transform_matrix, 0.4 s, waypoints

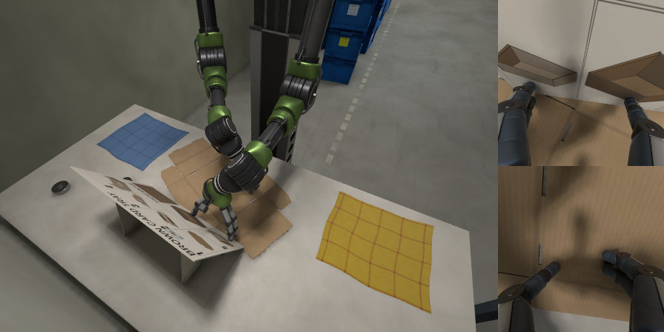R 433 169 19, 2 -1 -100, 0 -100 1, 61, tips 0 -39 145, 12 39 146, -12 38 146. L 612 186 48, 38 1 -93, 6 -100 2, 126, tips 0 75 145, 12 -73 147, -12 -74 147. Base. Camera 818 469 693, -54 -37 -76, -55 83 -2
right matrix: 1.000 -0.002 0.022 0.433 -0.002 -1.000 -0.007 0.169 0.022 0.007 -1.000 0.019; gripper: 0.061; thumb: 0.000 -0.039 0.145; index: 0.012 0.039 0.146; middle: -0.012 0.038 0.146
left matrix: 0.925 0.065 0.375 0.612 0.067 -0.998 0.008 0.186 0.375 0.017 -0.927 0.048; gripper: 0.126; thumb: 0.000 0.075 0.145; index: 0.012 -0.073 0.147; middle: -0.012 -0.074 0.147
base: 0.000 0.000 0.000

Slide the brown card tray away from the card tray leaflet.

right matrix: 1.000 -0.002 0.002 0.425 -0.002 -1.000 -0.012 0.165 0.002 0.012 -1.000 0.004; gripper: 0.063; thumb: 0.000 -0.040 0.146; index: 0.012 0.039 0.147; middle: -0.012 0.039 0.147
left matrix: 0.924 0.053 0.378 0.624 0.057 -0.998 0.000 0.186 0.378 0.022 -0.926 0.042; gripper: 0.117; thumb: 0.000 0.071 0.147; index: 0.012 -0.056 0.153
